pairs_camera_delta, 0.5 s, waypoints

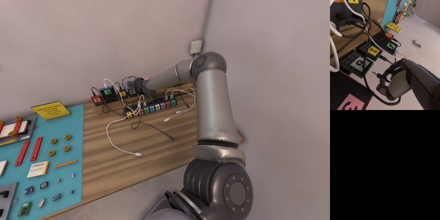R -195 -157 740, -19 -45 88, -98 12 -15, 0, tips 15 30 90, 15 46 92, 5 38 52, -9 37 46. Base. Head -45 51. Camera 1488, 0 -63 -78

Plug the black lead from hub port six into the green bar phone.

position x=+1 y=+6 z=+8 rotation rx=-0.9 ry=-1.0 rz=+0.1 thumb thumb_x=+1 thumb_y=+9 thumb_z=-5 index index_x=+2 index_y=-10 index_z=-6 middle middle_x=+0 middle_y=+0 middle_z=+0 ring ring_x=+0 ring_y=+0 ring_z=+1 | base forward=+0 left=+0 turn_left=+0.0 | head pan=+0.2 tilt=+0.0
